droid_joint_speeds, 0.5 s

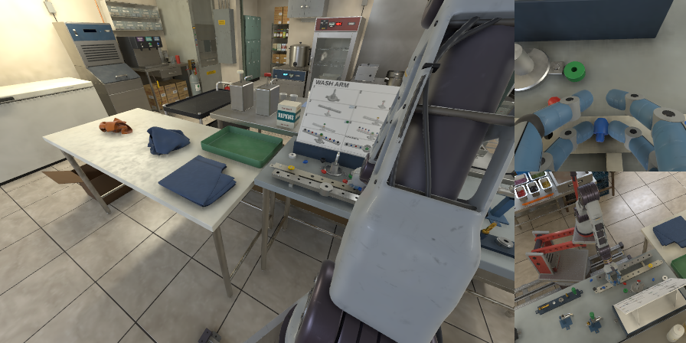R joints 62 26 136 -2 -26 91, 547 -486 920, 34 -61 -72, -87 -49 0, 12, tips 18 -14 146, 18 14 146, -18 15 147, -18 -15 146. Torso joints 403. Base. Head -31 37. Camera 289 145 1388, 69 -41 -60, -52 -86 0

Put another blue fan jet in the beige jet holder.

[0.00, 0.00, 0.00, 0.00, 0.00, 0.00, 0.78, 0.000, -0.019, 0.000, 0.000, 0.018, 0.000, 0.000, 0.020, 0.000, 0.000, -0.021, 0.000, 0.000, 0.000, 0.000, 0.000, 0.00, 0.00]
